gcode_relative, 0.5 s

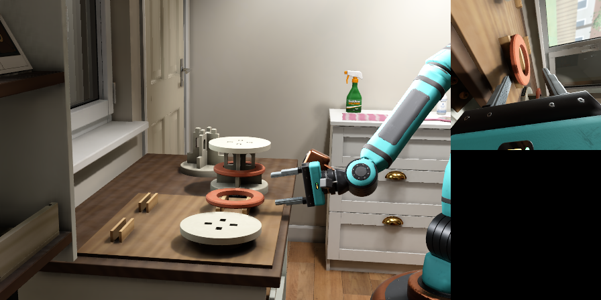R 498 378 76, 94 28 -18, 17 6 98, 66. Camera -46 1871 515, 42 -89 -21, -90 -43 1

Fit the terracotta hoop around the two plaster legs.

G91 G1 X42.4 Y13.0 Z-6.9
